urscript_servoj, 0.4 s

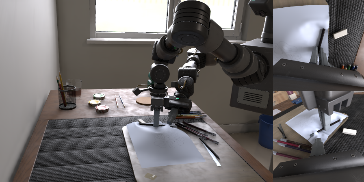R joints 84 -23 -103 86 -18 -14 -88, 307 385 27, -10 87 -49, 99 11 0, 0. L joints -22 121 10 135 -59 10 -5, 336 449 32, 0 0 -100, 46 -89 0, 7. Torso joints 519. Camera -126 1285 469, 53 -79 -31, -82 -57 4
servoj([1.4643, -0.4066, -1.7943, 1.4994, -0.3178, -0.2396, -1.5311]) # right
rq_move(255) # right
servoj([-0.3872, 2.1184, 0.1718, 2.3641, -1.0282, 0.1694, -0.0944]) # left
rq_move(238) # left
set_torso([0.519])

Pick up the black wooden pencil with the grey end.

servoj([1.4644, -0.4101, -1.7975, 1.4930, -0.3248, -0.2368, -1.5292]) # right
rq_move(254) # right
servoj([-0.4369, 2.1393, 0.1886, 2.2516, -1.0133, 0.2082, -0.1697]) # left
rq_move(247) # left
